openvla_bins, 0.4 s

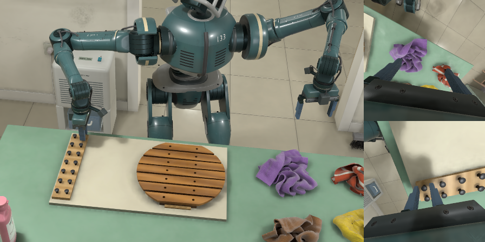R -369 50 2023, -6 75 66, -7 65 -75, 26. L 466 -25 1903, -6 75 66, 98 -7 18, 110. Base. Camera 2218, 6 -75 -66

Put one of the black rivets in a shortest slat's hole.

128 128 128 128 128 128 17 128 128 128 128 128 128 255 128 128 128
